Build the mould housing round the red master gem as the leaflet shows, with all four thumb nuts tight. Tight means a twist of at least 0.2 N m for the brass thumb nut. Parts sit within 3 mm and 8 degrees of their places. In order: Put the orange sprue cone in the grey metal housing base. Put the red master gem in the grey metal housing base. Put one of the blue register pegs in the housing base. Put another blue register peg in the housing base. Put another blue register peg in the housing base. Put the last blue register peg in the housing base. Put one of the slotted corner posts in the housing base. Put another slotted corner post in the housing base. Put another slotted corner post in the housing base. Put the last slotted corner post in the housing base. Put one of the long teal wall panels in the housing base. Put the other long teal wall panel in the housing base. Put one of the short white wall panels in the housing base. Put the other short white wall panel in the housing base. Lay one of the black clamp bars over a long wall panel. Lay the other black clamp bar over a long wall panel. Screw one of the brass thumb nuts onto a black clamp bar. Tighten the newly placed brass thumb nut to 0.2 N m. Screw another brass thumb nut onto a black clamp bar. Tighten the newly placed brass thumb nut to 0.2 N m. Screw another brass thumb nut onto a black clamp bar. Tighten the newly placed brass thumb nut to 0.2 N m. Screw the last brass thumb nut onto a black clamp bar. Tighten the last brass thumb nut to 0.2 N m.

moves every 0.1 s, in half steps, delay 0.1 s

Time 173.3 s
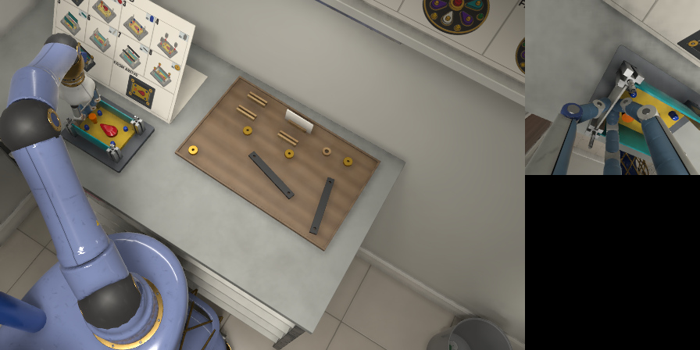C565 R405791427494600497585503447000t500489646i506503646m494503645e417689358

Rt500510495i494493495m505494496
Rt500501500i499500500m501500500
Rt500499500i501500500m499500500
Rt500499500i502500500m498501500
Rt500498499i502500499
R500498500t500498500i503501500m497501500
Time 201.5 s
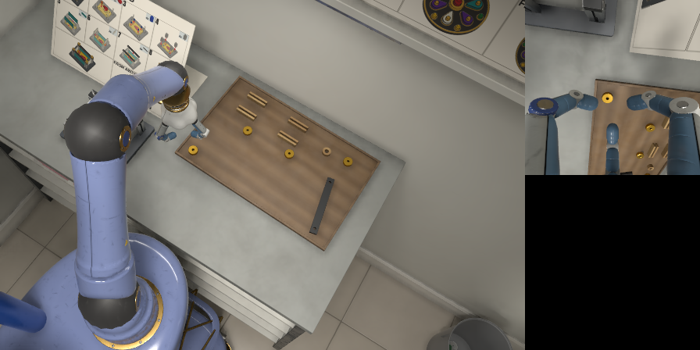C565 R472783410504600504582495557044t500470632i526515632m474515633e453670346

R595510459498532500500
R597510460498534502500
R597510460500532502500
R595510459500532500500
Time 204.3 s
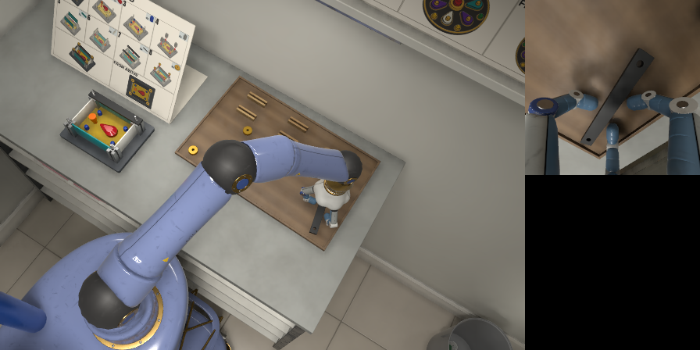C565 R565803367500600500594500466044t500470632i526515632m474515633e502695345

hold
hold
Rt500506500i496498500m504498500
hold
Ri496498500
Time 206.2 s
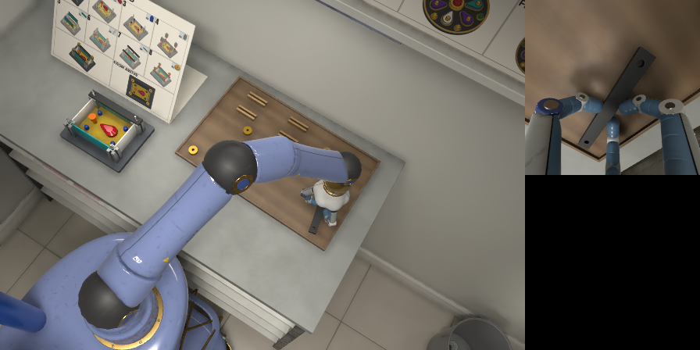C565 R565805367500600500594500466022t500477632i515510631m486509632e502696345

R500484500
R500472500
R500468500t500506497i499496499m503494498
R496470501500498500500
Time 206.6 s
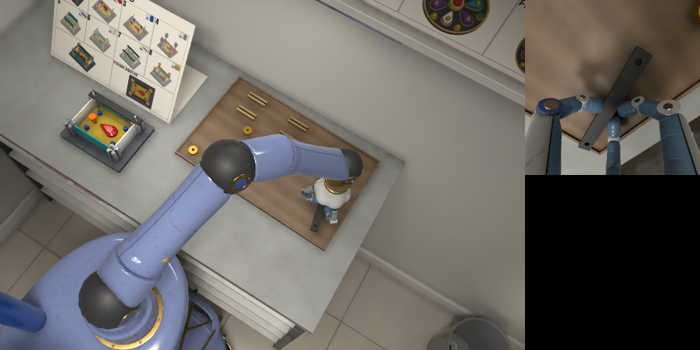C565 R565800368500600500594500466019t500477632i513509630m488509631e501694345

R494470501500496500500
R486472502500496500500
R473474506500496500500m501493497
R458478512500492500500
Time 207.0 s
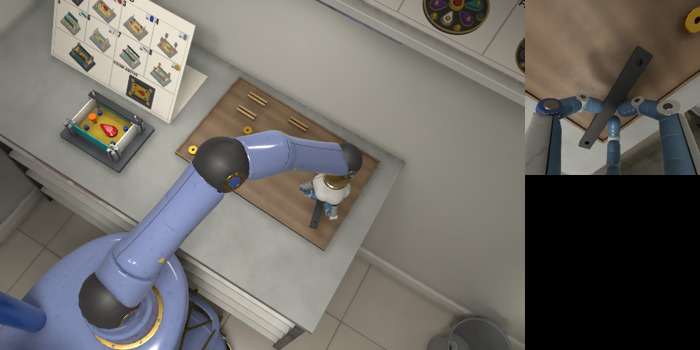C565 R563794368501600500595500468019t500477632i513509631m488509632e499689344

R441484516500488500500
R424488519500486502500i497497497m504496496
R408490523500482502500
R401488524498478500500e439462503
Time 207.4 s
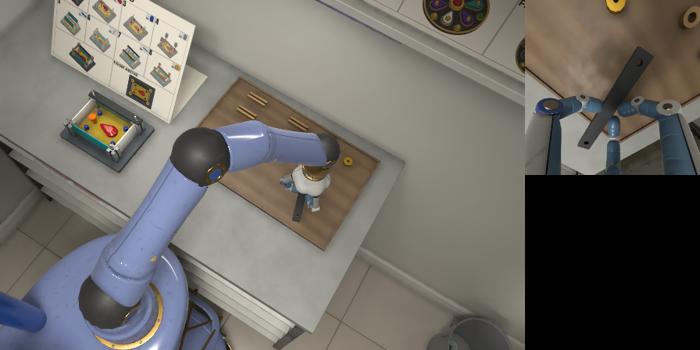C565 R549791372500600501597500477019t500477632i512509630m489509631e490682344

R399488524498476500500e439464501
R399488526500474502500e444468494
R397488525500474502500
R397488525500472502500i499496499m502495498
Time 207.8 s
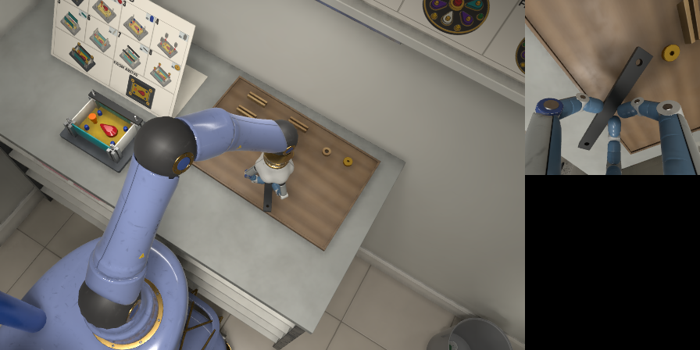C565 R529789377501600500600499494018t500478632i512510630m489509631e477673343

R399490526500470502500
R399490526498470502500
R399488526498470502500
R397488525500470502500
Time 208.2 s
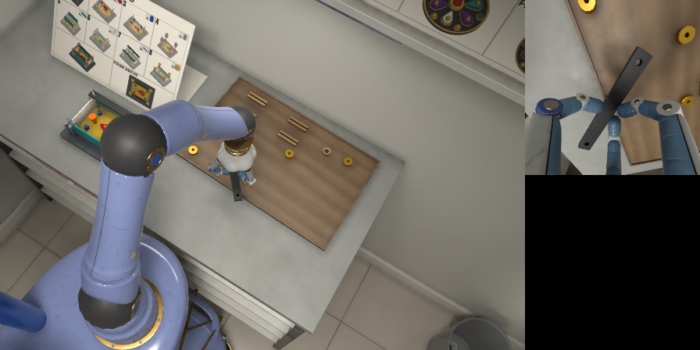C565 R504786384501600500598499519018t500478632i512509630m489509631e466668341

R399490526500470502500
R399490526500468500500
R399488526500468500500
R399488524500470502500
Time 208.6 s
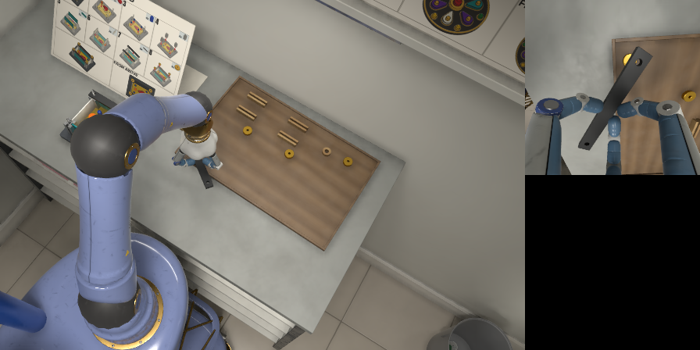C565 R481784390501600500591499542018t500478632i512509630m489509631e456665338

R399488524500470502500
R397488525500470502500
R397490525500472502500
R399490526500474500500
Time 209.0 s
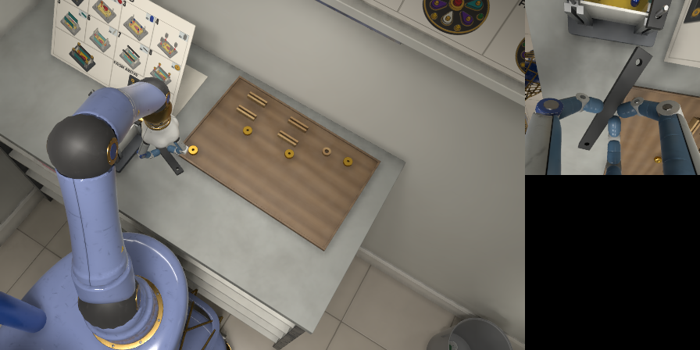C565 R459781396501600500579500562018t500478632i512509630m489509631e449664337

R397488525500474500500
R399488526500474502500
R399490524500476502500
R401490524502480502500
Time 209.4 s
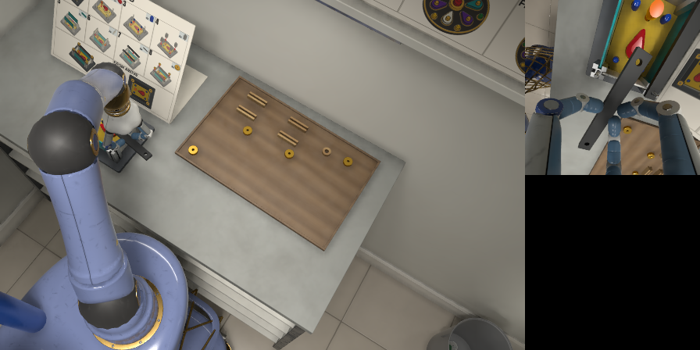C565 R437779402501600500565500576018t500478632i512509630m489509631e441665339

R404490522502482502500
R418492520500486502500
R437496515500490500500i499495498m501494497
R458506510500494500500
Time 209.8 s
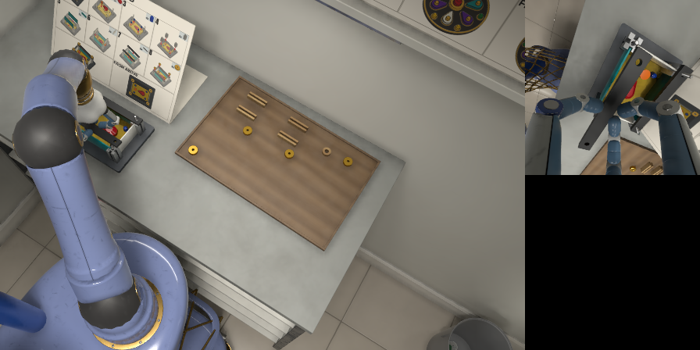C565 R417777407501600500555500584018t500477632i512509630m489509631e434668342

R477518505502496502500
R489518504i499497498m503496497
hold
hold
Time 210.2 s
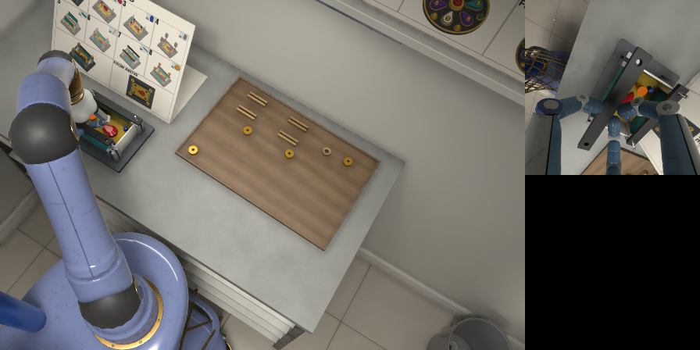C565 R412780409500600500553500585018t500477632i512509630m489509631e431671345

hold
hold
R504506499504500503500
R508512497507500505500
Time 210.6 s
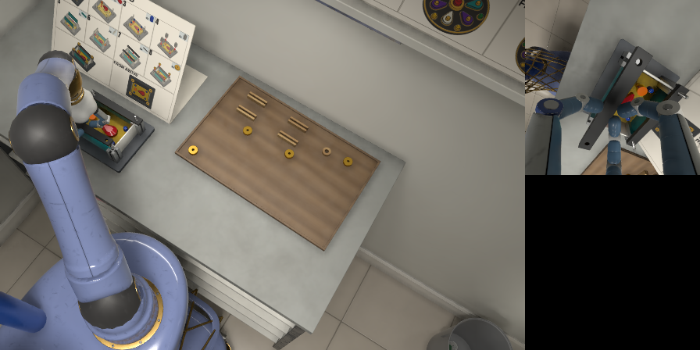C565 R412780409500600500553500585018t500478632i512509630m490509631e431671345

R508512497507500505500
R504512499505500505500
R502512498504500503500
R502512500
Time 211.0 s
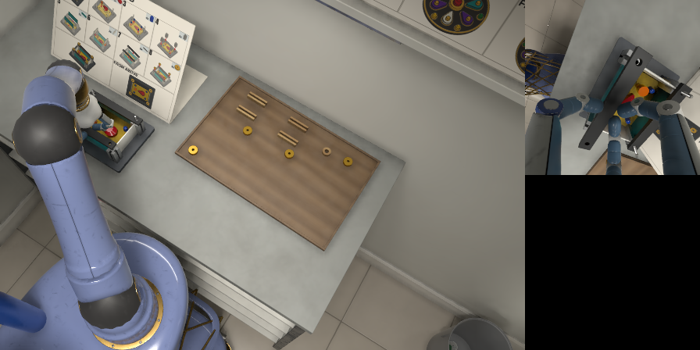C565 R414784409496600506553497585018t500478632i512509630m490509631e433670344

R500514500
R500518500
R500522498
R500522500
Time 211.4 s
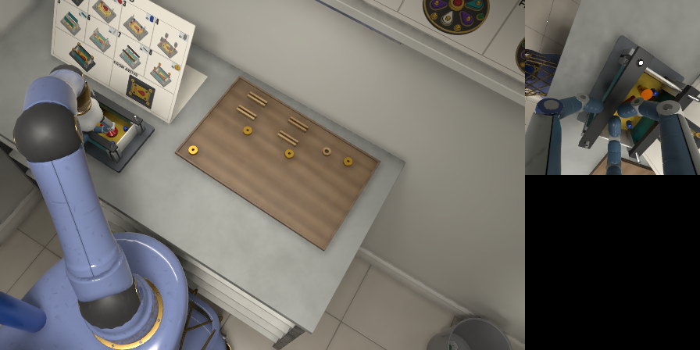C565 R414787409496600506553497585018t500478632i512510630m490509630e433671346

R500512500
hold
hold
R502500500
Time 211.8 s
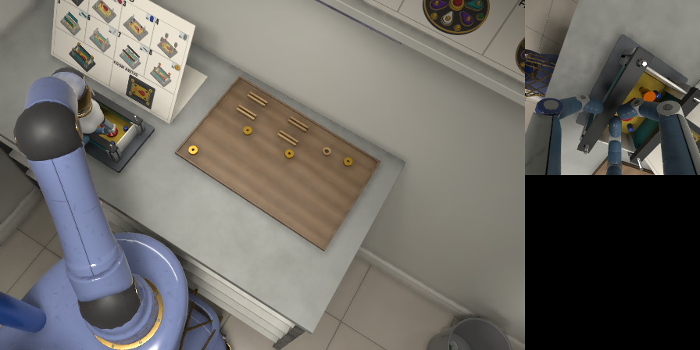C565 R414789409496600506553497585017t500478631i511510629m491510629e432672347

R502496500m500495500
R500496502
R500496502
hold
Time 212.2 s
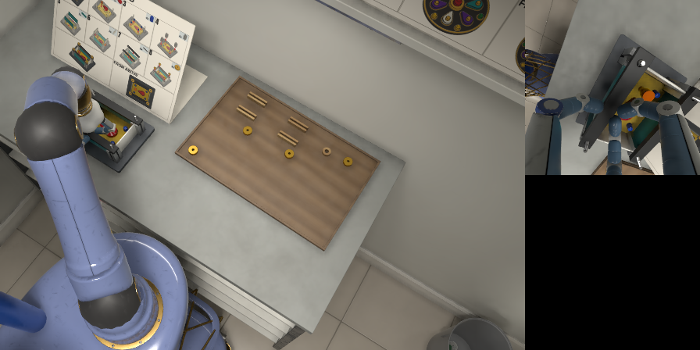C565 R414789409496600506553497585017t500478632i511510629m491510630e433672347

R502502500i499496499m501495498
R502506500
R500508500
hold
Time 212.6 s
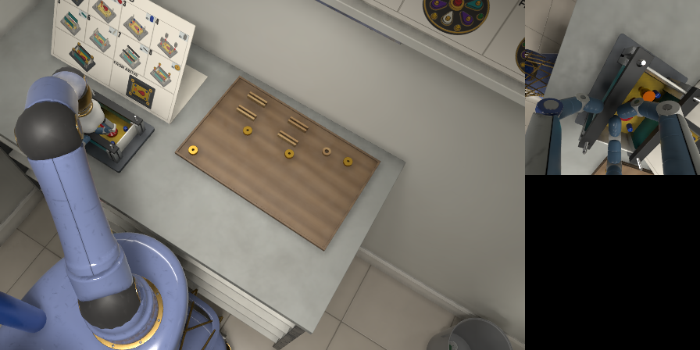C565 R414789409496600506553497585017t500478632i511510630m490509630e433672347

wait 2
Rt500504498i500497499m500497498
R500500500500502500500t500500499i506500501m494500501
Rt500495500i512504502m487504502
R500500500500500500500t500494501i513505502m485505502
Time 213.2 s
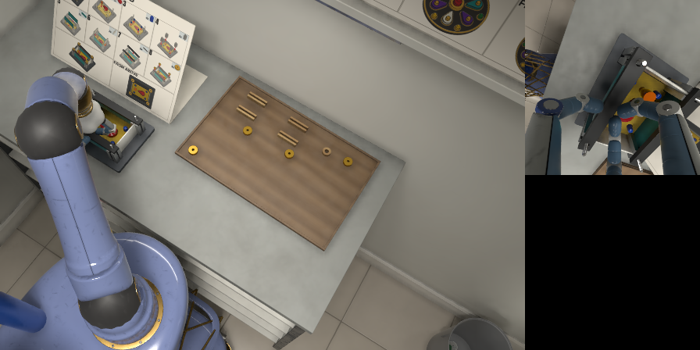C565 R414790409496600506553497584018t500477632i512510630m490510630e432672347

Rt500494501i511505502m486505502
R500498500t500497501i505502501m494503501
R500486500t500499500m498501500
R500474500
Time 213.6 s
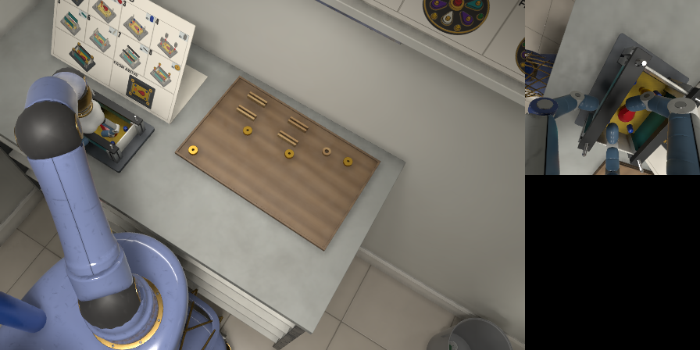C565 R414790409496600506553497584041t500471633i524514632m475514633e432672347

R500462500496500497500
R500456500493500495500
R500464500493500495500
R500474500493500495500
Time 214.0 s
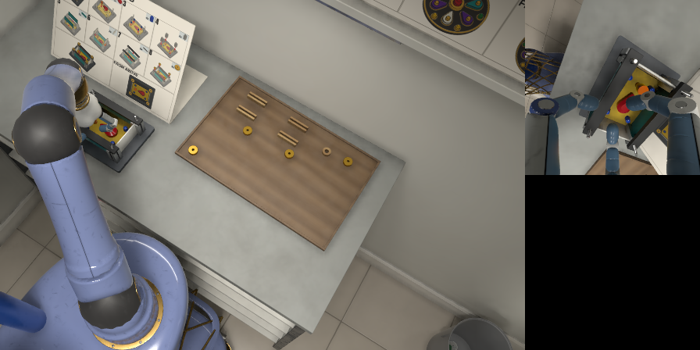C565 R414783409497600504553498584042t500471633i525514633m475515632e433670344

R500484502
hold
hold
hold
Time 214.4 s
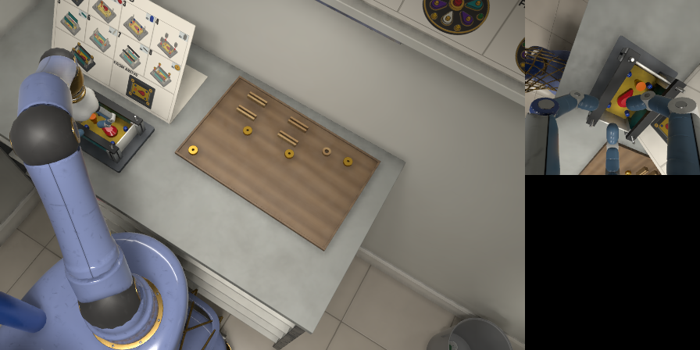C565 R414778409500600500553500585042t500471633i525514633m475515632e432670344

Rt500498502i502501502m499501502
Rt500488510i511507510m489506510
Rt500474514i528516515m472516515
Rt500455511i537522512m463521512
Rt500463505i533519504m467519504
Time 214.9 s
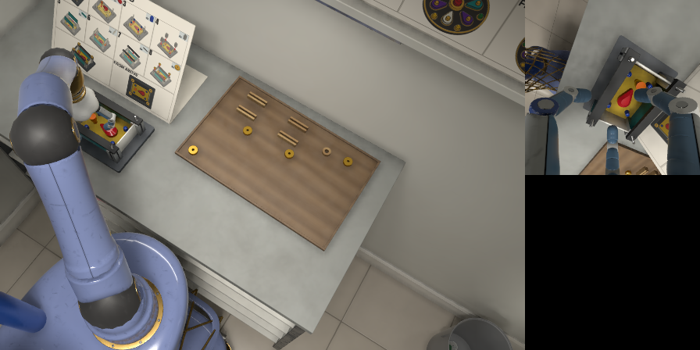C565 R414778409500600500553500585083t500452645i544525646m456525646e432670344

Rt500476500i520512499m480512499
Rt500490498i509505498
hold
hold
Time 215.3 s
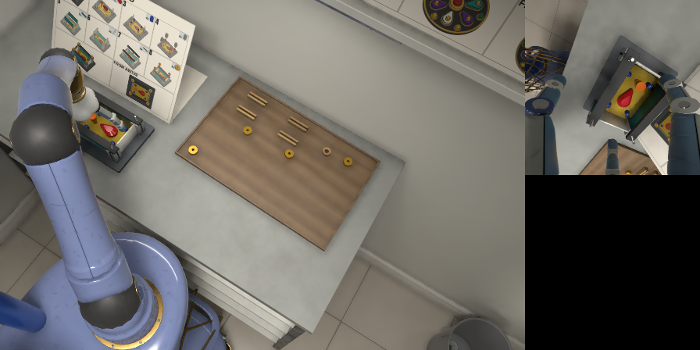C565 R414778409500600500553500585142t500419647i570541647m430541647e432670344

R502486500500498500500t500508500i496497500m505497500
R504472499500496500500t500513500i491494500m510494500
R512468498500492500500t500512500i490494500m510494500
R524474500500488500500t500508499i491495499m509495499
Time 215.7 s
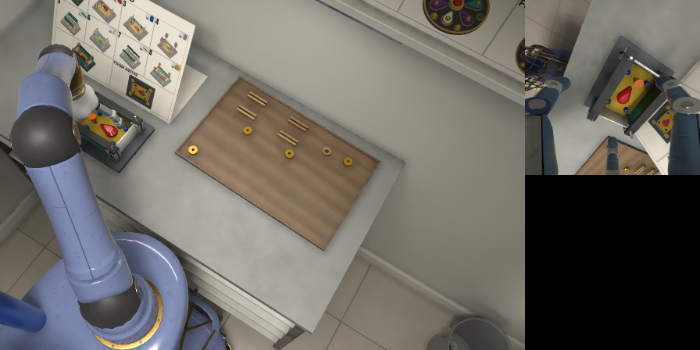C565 R415775409500600500551500586129t500428647i564536647m437537647e433669343

R540486502500484500500t500505500i491495500m509494500
R555496500498480500500t500504500i490495500m509494500
R561504501498478500500t500505500i490494500m510494500
R563508501500474498500t500507500i490494500m510494500
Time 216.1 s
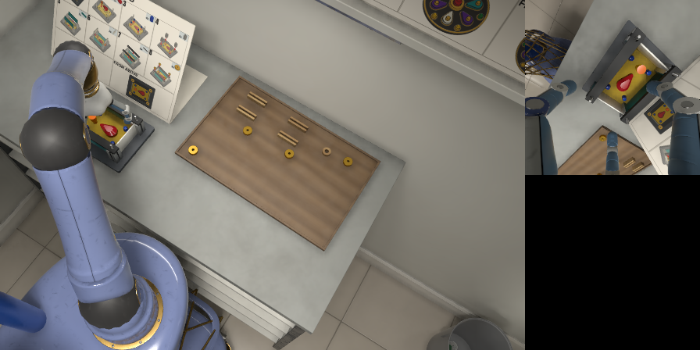C565 R423772409500600500541500591110t500435647i554531647m446531647e437667341

R563510499500472498500t500508500i490494500m510494500
R561510501500470500500t500508500i490494500m510494500
R563510501500468500500t500508500i490494500m510494500
R562510503500468500500t500508500i490494500m510494500
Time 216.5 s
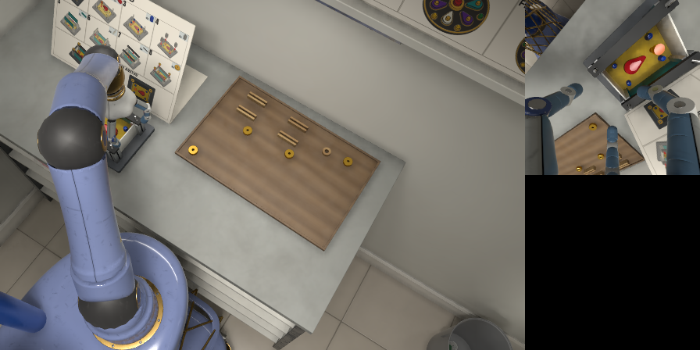C565 R438775409500600500518500598082t500445647i540523647m460523647e444666341

R562508503500466498500t500508500i489494500m511494500
R562508505500464498500t500510500i489494500m511494500
R562510505500464500500t500512500i489494500m511494500
R564510507500462500500t500512500i495497500m505497500
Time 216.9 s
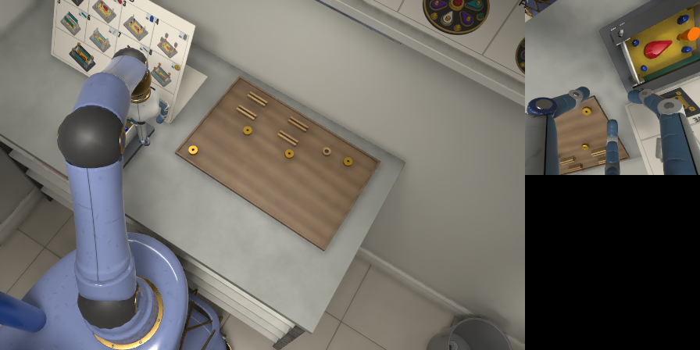C565 R452777409500600500491500600056t500457647i528516647m472516647e450667342

R561510509500462498500t500512500i495497500m505497500
R561508509500462498500t500512500
R561508511500462500500t500502499i495497498m505497498
R563508513500462500500t500504498i491495496m509495496
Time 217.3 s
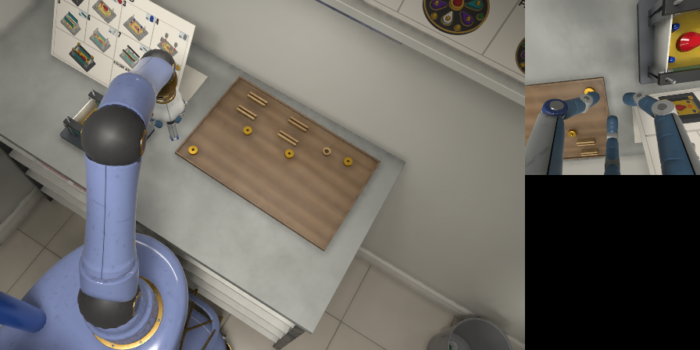C565 R465779411500600500462500593036t500472647i522513647m478512647e458669344

R561508513500462498500t500501500i499500500m501500500
R561508513500462498500t500505500i498499500m502499500
R560508515502464500500t500506499i496498499m504498499
R560510515500464500500t500500501i503502501m497502501
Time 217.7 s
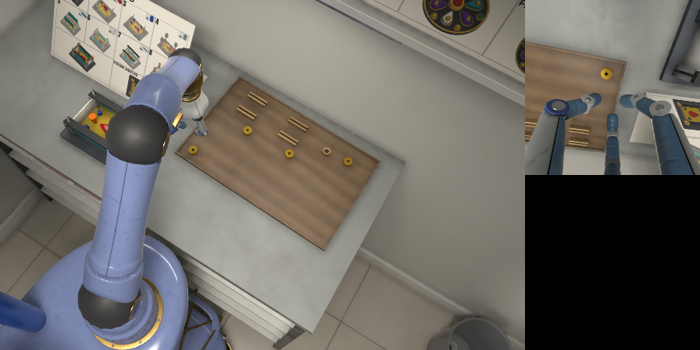C565 R479781414500600500437500578028t500474646i518510645m482510646e466673347

R561508513500466498500t500500501
R560508515502468498500
R560508515500468500500
R560508515500468500500
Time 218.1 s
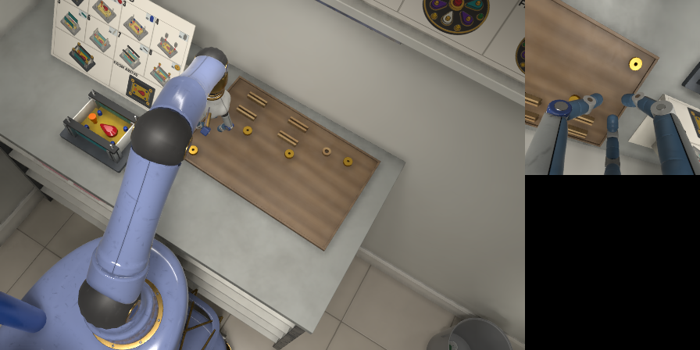C565 R493783417500600500419500559032t500475647i521512646m480512646e475677349

R560508515502472498500
R561508513502474498500m499500500
R559512513500476498500
R555518514500478498500
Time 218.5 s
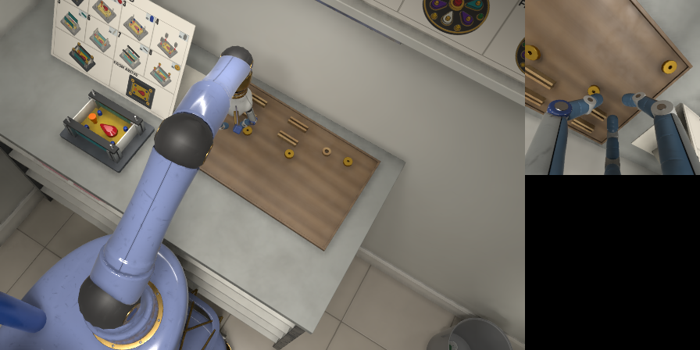C565 R506785420500600500408500539033t500476647i521512646m479512646e483684351

R541522510500484500500
R527528506500488500500
R516530504502492498500
R506528503
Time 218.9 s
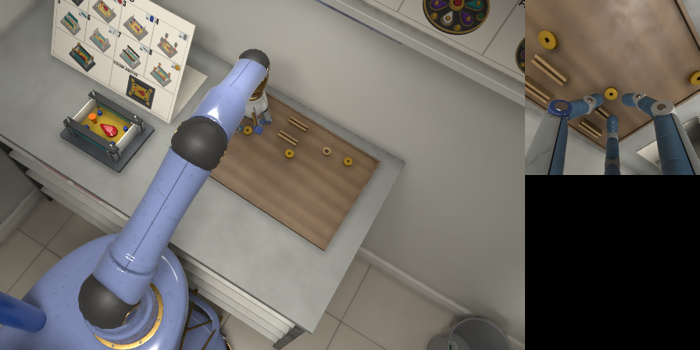C565 R514790422500600499404500528033t500476647i521512646m479512646e489691354

R502516500
hold
hold
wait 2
R498510500
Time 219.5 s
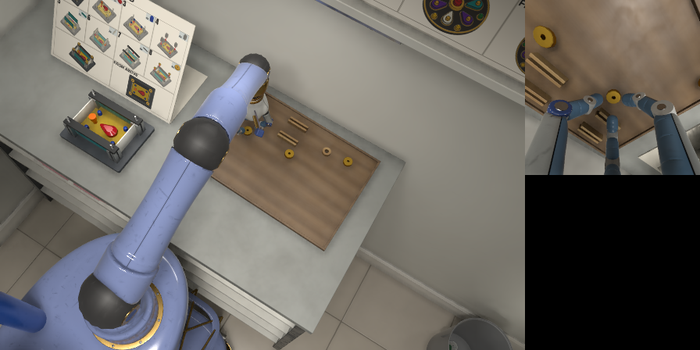C565 R515793422500600500404500528033t500476647i521512646m479512646e489693354

R498522500500502500500
R498524500
R500524500
R500522500
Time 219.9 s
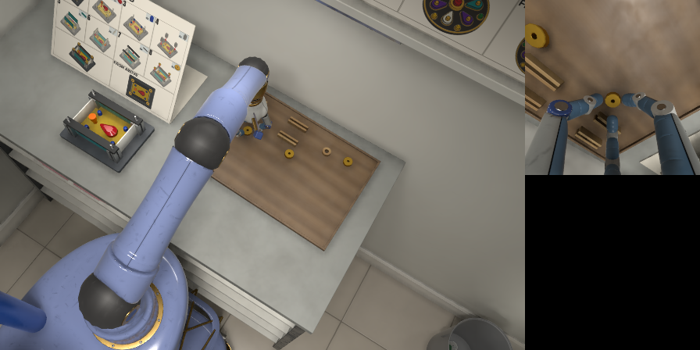C565 R514797422500600500404500529033t500476647i521512646m479512646e490694355

R500518500
R500510500
hold
hold
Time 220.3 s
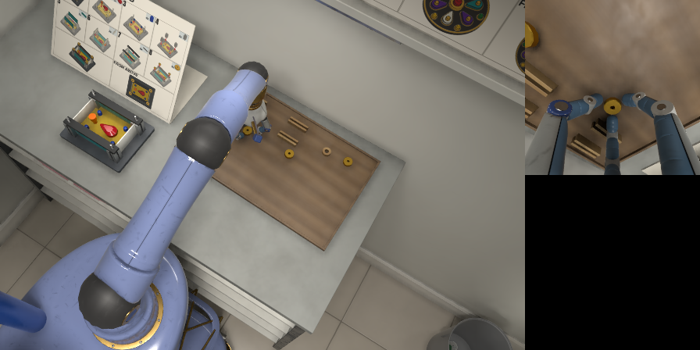C565 R514801422500600500404500529033t500476647i521512646m479512646e490696356

Rt500505500i496498500m504498500
hold
Rt500505500m504498500
Rt500501500i499499500m501499500
Rt500512495i485491493m515492493
